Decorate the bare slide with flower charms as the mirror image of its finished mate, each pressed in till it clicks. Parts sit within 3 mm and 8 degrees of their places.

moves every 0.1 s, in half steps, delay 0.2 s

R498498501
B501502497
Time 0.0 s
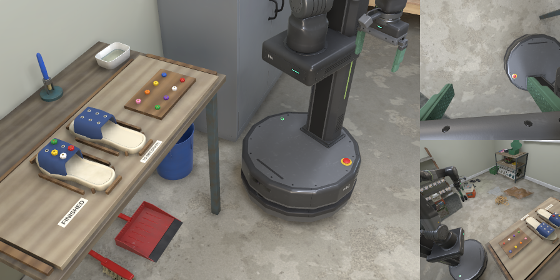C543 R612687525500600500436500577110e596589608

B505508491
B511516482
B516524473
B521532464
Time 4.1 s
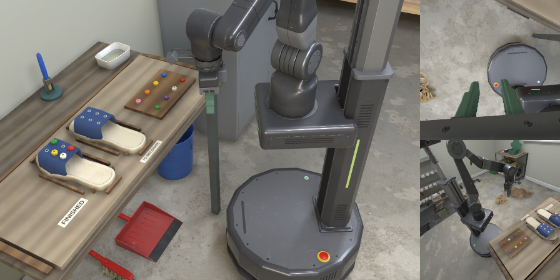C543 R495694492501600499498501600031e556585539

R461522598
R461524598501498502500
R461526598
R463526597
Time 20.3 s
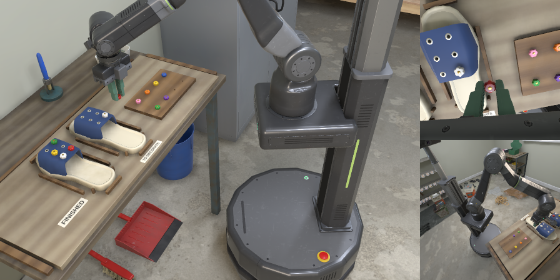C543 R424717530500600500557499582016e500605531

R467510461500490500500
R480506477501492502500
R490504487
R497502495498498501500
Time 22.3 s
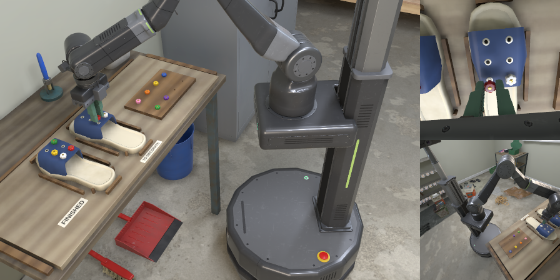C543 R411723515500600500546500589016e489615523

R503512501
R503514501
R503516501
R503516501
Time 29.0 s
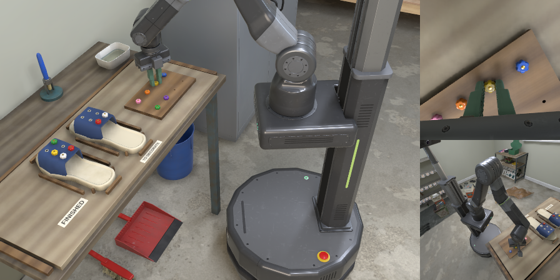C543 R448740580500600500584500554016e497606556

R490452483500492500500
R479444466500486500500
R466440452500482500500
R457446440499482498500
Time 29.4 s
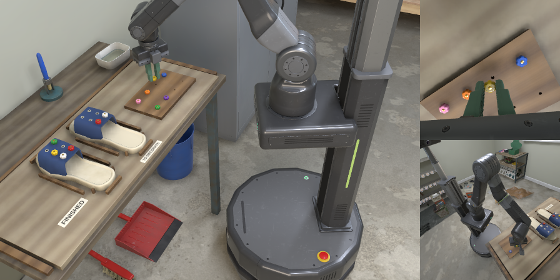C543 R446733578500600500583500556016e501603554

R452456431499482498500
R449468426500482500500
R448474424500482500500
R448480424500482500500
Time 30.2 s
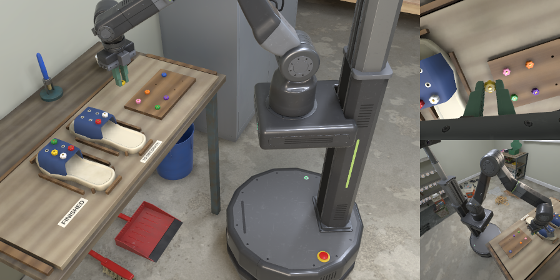C543 R424717548501600500564499577016e499604539

R455508433501482502500
R463510447500484500500
R475510464498488501500
R485508478498492501500
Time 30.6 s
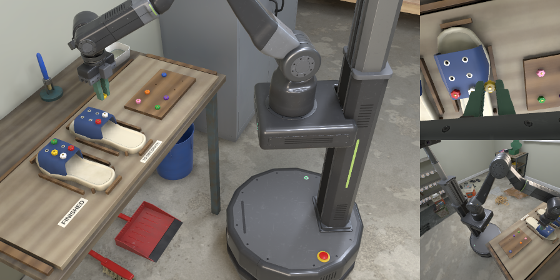C543 R413717532500600500552500585016e492610531

R491504489
R497504495500498500500
hold
hold
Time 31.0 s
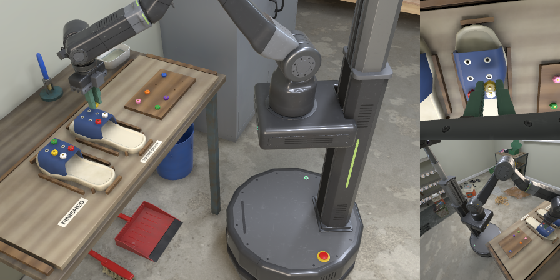C543 R408719526500600500547500588016e488614528

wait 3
R502498503
hold
hold
R503498501
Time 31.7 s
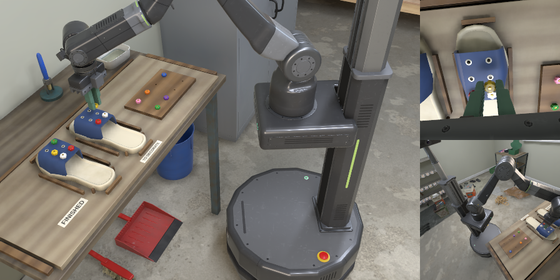C543 R408720526500600500546500589016e488614528

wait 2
R503508501
R503516501
R500518500
R503516501
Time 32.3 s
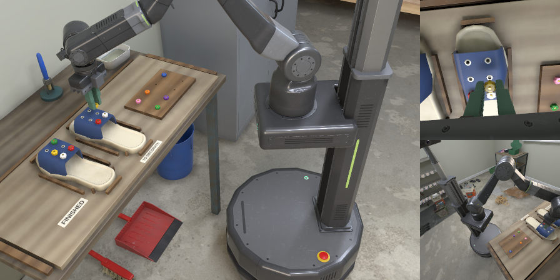C543 R408720526500600500546500589016e488614528

R503514501
R503512501
R501512502
R503514501
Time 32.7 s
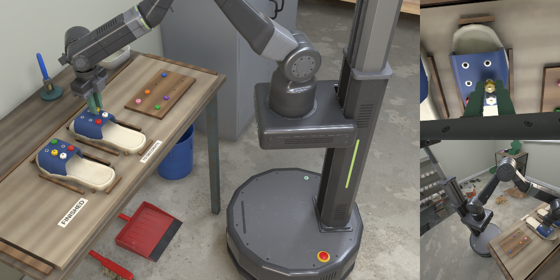C543 R408724526500600500546500589016e487616528

R503514501
R503516501
R503518501
hold
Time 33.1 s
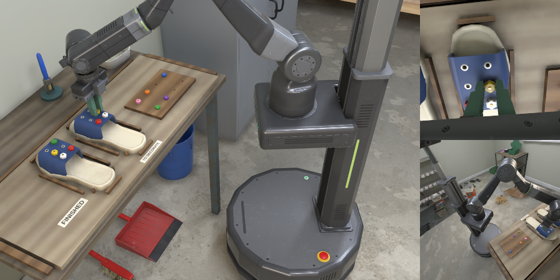C543 R408726526500600500546500589016e486617528

hold
R503508501
R503500501500500500510
R503498501500500500509
hold
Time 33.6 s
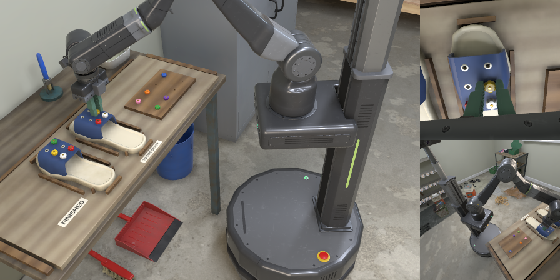C543 R408727526500600500546500589016e486617528

hold
hold
hold
hold
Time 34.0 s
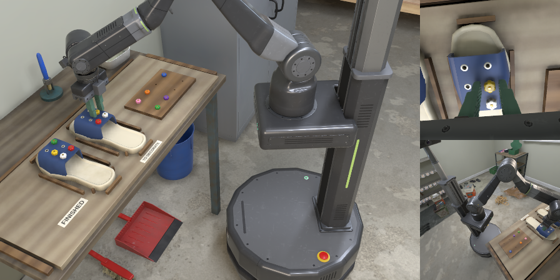C543 R408727526500600500546500589025e486617528

hold
R503486501
R505472502
R519462510500504500500
R538460518500512500507
R562462529500518500500
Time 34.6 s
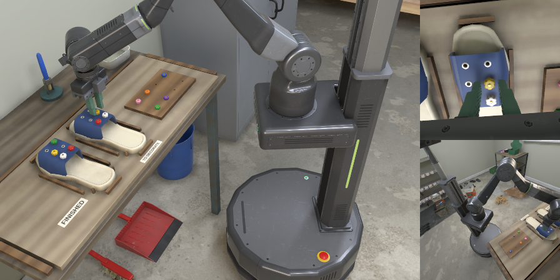C543 R409724526500600500546500589025e487615528

R579470538500522500500
R589484544500524500500
R595498545500526500500
R594514544500526500500
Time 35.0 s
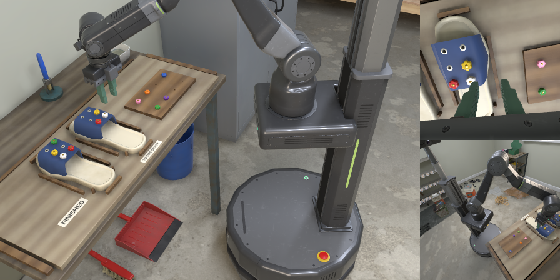C543 R421716532500600500557500582032e498606532

R590528541499524498500
R576542537501524497500
R562552529502524499500
R543554519500522500500
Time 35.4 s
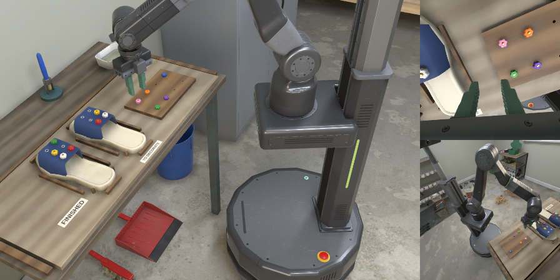C543 R441719542500600499572501570032e510598537

R527546512500518500500
R516532507500512500500
R506518503500506500500
R503508501
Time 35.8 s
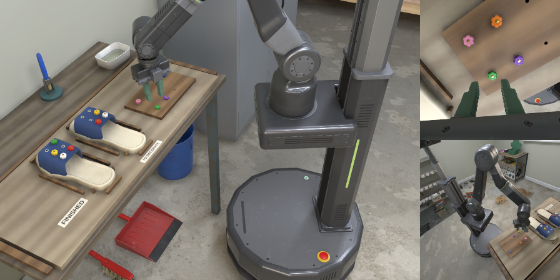C543 R451730547500600500582500557032e508599538

hold
hold
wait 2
R502512499
R502524499
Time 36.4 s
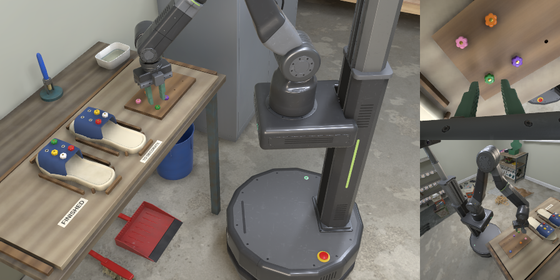C543 R452733547500600500584500555032e506600538

R500528500
R500524500
R503518501
R503510501
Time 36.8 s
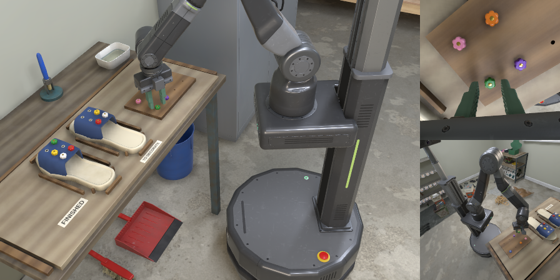C543 R452738547500600500584500555032e503602537

hold
hold
R500498500500502500468
hold
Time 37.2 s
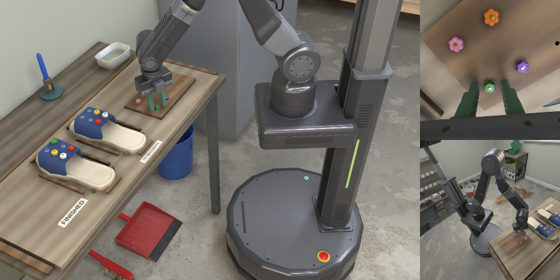C543 R452740547500600500584500555032e500603537

hold
hold
hold
hold
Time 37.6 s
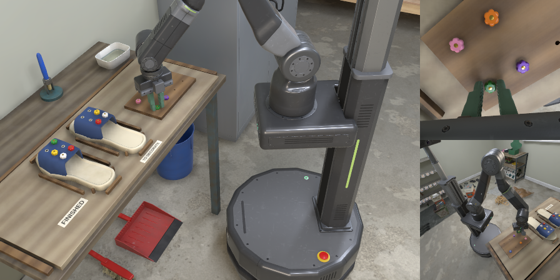C543 R452740547500600500584500554017e500603537

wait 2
R503488501
R502476499500498500500
R494462497500494500500
R482450492500490500500
R464440481500486500500
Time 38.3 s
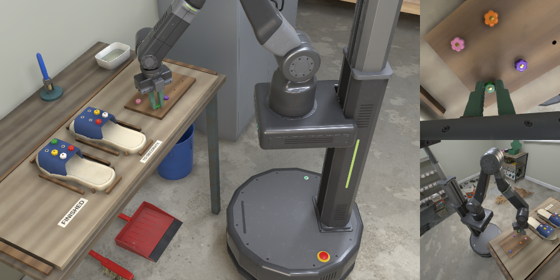C543 R452738547500600500584500554016e502602537

R444436474500482500500
R428444467500480500500
R419456463500478500500
R413468460500478500500
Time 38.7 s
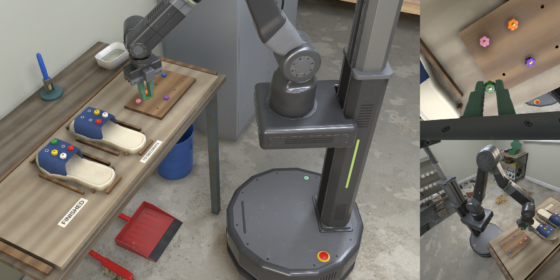C543 R443725543500600500578500563016e507600537

R410476459498480501500
R410484459499480503500
R410492459501478502500
R415500459500478500500
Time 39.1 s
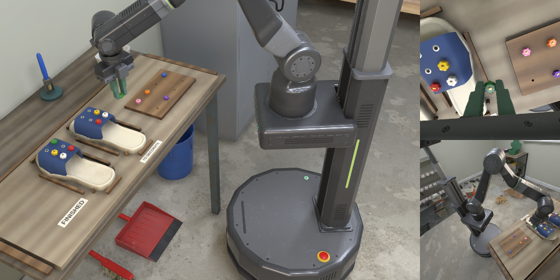C543 R424718534501600500566500575016e499605533

R422506464498480501500
R440508472499482503500
R459510480499486503500
R475508489498490501500
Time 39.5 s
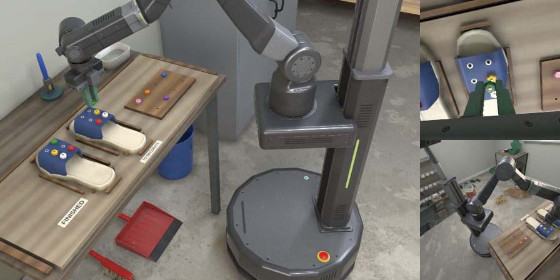C543 R405717525501600500553500585016e487616528

R485508494500494500500
hold
hold
hold
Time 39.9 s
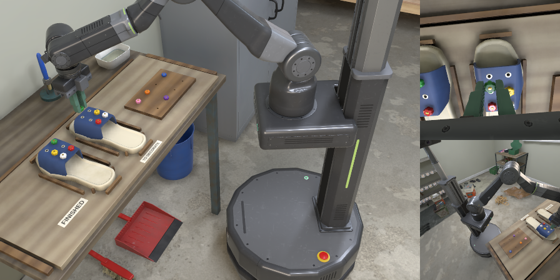C543 R398720522500600500546500589016e482622526

hold
R501508502
R501516502
R501518502
R501516502
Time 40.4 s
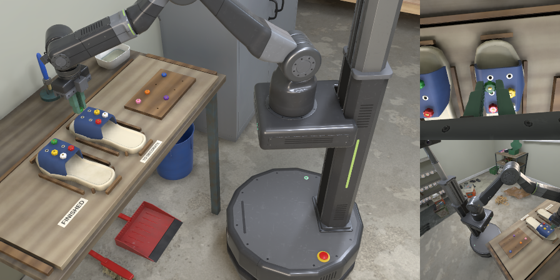C543 R397721522500600500546500589016e481622526

R503514501
R503512501
R503512501
R501514502
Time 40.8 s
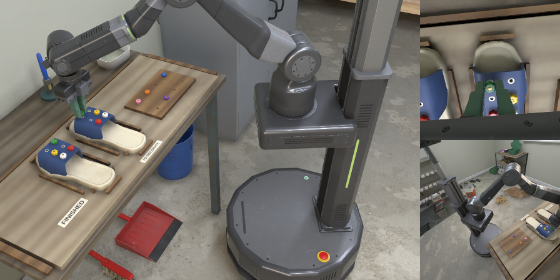C543 R397725522500600500546500589016e480624526

R501514502
R503518501
hold
R503516501
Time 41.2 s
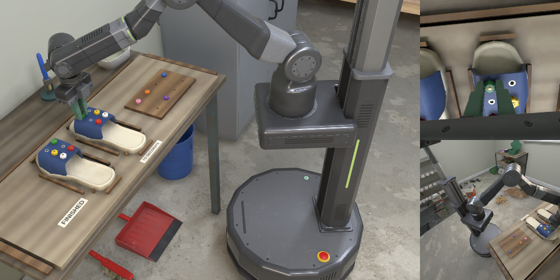C543 R397726522500600500546500589016e479624525

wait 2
R503508501
R503502501500500500510
R503500501500500500509
hold
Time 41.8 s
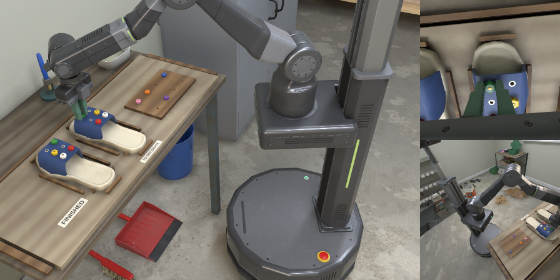C543 R397727522500600500546500589016e479625525

hold
hold
hold
hold
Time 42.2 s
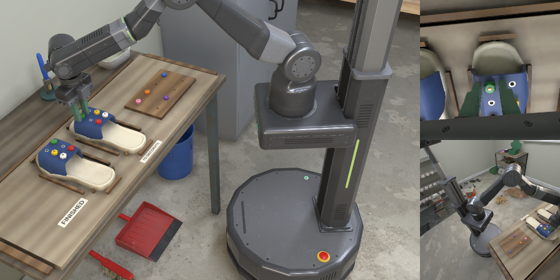C543 R397727522500600500546500589025e479625525

hold
R501486502
R503472501
R506456499
R514446497500500500540
R528436493500500500540
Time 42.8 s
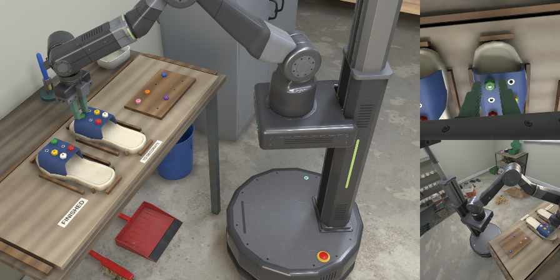C543 R397724522500600500546500589025e480623526

R542432490500500500540
R554436486500500500540
R560446484500500500540
R558458485500500500540
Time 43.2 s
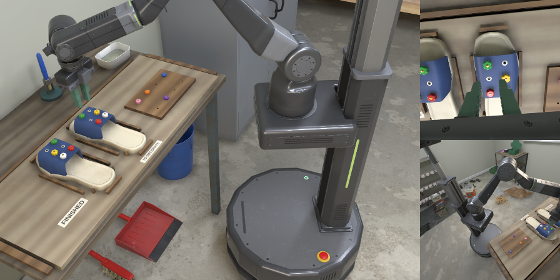C543 R403711521500600500546500589036e488615526

R552468487499500498540
R538478490499500498537
R527486494
R515492498
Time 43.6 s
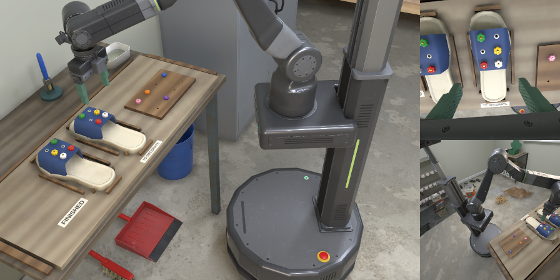C543 R415701517500600500546500589095e500605526

hold
hold
hold
hold
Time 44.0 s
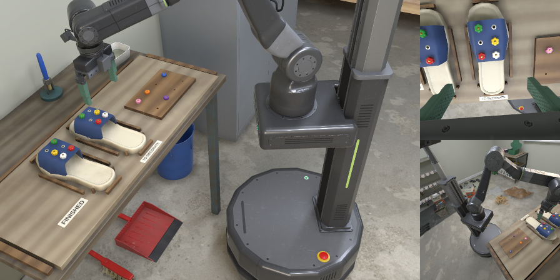C543 R419699516500600500546500589110e503603527

hold
hold
hold
hold
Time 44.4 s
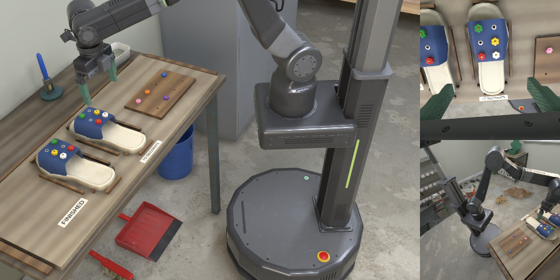C543 R418699516500600500546500589110e503603527

hold
hold
hold
hold
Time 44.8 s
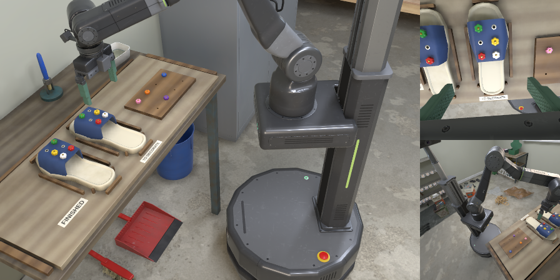C543 R418699516500600500546500589110e503603527

done
